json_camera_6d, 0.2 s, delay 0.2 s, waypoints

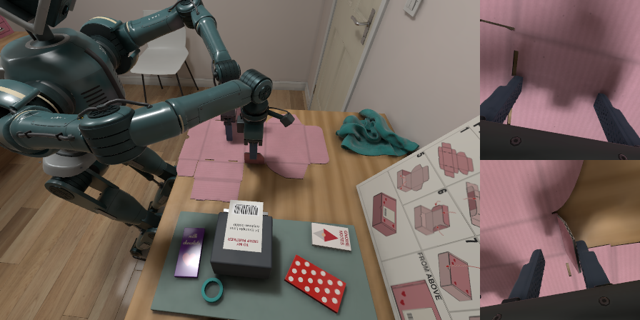R 41 -32 670, 3 64 77, -9 77 -63, 41. L -32 -114 812, 2 67 74, -8 74 -67, 90. Base. Camera 539, -2 -67 -74
{"right": {"position": [0.041, -0.032, 0.670], "rotation": [0.995, 0.050, -0.081, -0.090, 0.770, -0.632], "gripper": 0.041}, "left": {"position": [-0.032, -0.114, 0.812], "rotation": [0.997, 0.045, -0.068, -0.079, 0.740, -0.668], "gripper": 0.090}, "base": [0.000, 0.000, 0.000]}

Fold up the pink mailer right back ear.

{"right": {"position": [0.046, -0.059, 0.702], "rotation": [0.996, 0.049, -0.080, -0.089, 0.771, -0.631], "gripper": 0.038}, "left": {"position": [-0.031, -0.105, 0.823], "rotation": [0.997, 0.048, -0.065, -0.079, 0.742, -0.666], "gripper": 0.091}, "base": [0.000, 0.000, 0.001]}
